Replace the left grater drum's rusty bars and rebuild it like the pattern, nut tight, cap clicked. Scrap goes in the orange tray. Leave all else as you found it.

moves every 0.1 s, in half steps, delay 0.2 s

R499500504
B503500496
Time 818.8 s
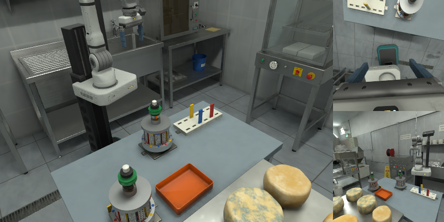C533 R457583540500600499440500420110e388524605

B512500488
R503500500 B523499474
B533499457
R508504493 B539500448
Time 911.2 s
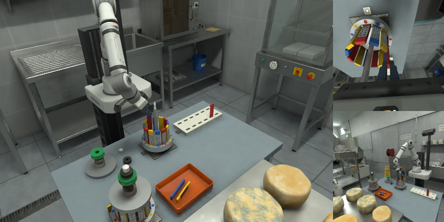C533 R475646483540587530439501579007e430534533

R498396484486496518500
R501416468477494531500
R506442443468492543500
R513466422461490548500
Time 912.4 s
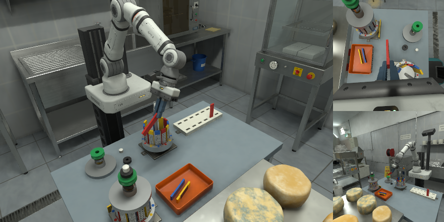C533 R491631439464584461426500568007e456546527

R570572426484490512500
R574578432494490504500
R575580439500488500500
R575582444500488500500
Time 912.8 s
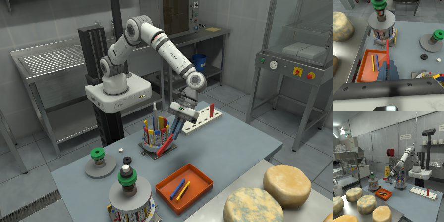C533 R506645423458574448422500563007e471566516

R574584452500488500500
R570584461500490500500
R551574475500490500500
R528568486501492498500
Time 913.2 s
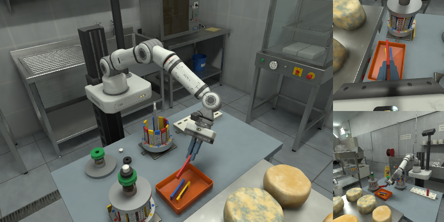C533 R522661412462574444418500557007e482590508

R509568495
R501572498
R500562500
R499544502
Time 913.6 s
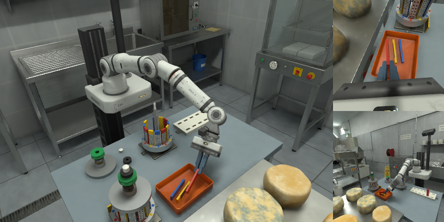C533 R526674410464574443416500554007e484599506

R499522502
hold
hold
hold
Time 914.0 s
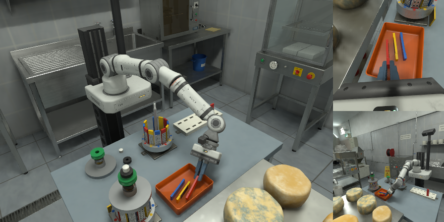C533 R526682410464574443416501554007e485606505

R500502500502498501511
hold
R500502500503500499500
hold
hold
